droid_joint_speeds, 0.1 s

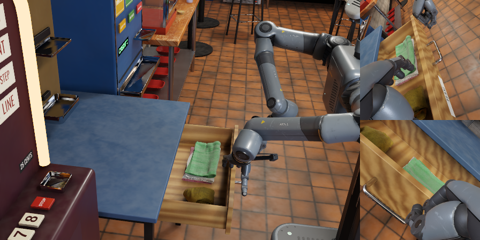R joints 91 40 -108 126 -140 72 -60, 364 -27 743, -5 0 -100, 100 3 -5, 0, tips 38 63 102, 25 42 65, 6 40 64, -13 37 59. L joints 60 103 -77 123 125 -46 -62, 436 305 831, 0 6 -100, -21 98 6, 96, tips 17 36 107, 32 -130 106, 6 -131 108, -21 -131 104. Torso joints 571. Base. Camera 501 1497 1705, 10 -87 -48, -99 -14 3

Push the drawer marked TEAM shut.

[-0.41, -0.76, -0.07, -0.46, -0.39, 0.44, 0.37, 1.00, 0.000, 0.000, 0.000, 0.000, 0.000, 0.000, 0.000, 0.000, 0.000, 0.000, 0.000, 0.000, 0.00, 0.00, 0.00, 0.00, 0.00, 0.00, 0.01, 0.00, 0.000, 0.000, 0.000, 0.000, 0.000, 0.000, 0.000, 0.000, 0.000, 0.000, 0.000, 0.000, 0.001, 0.000, 0.000, 0.00]
